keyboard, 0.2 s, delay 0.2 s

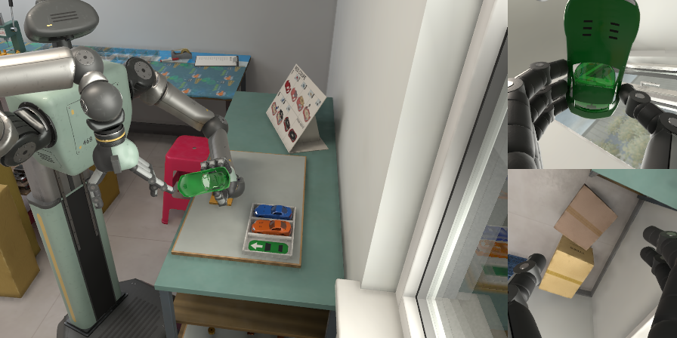R -278 579 758, 5 100 2, 95 -5 30, 103, tips 0 -61 145, 23 60 147, 0 60 147, -23 99 132. L -91 627 895, -16 -63 -76, 19 73 -65, 52, tips 0 37 144, 23 -32 146, 0 -33 146, -23 -33 146. Base. Camera 995, 1 55 83, 100 -2 0

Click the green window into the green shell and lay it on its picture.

R> a2 f2 s4 L> d17 f42 s5 i19 e1 x15
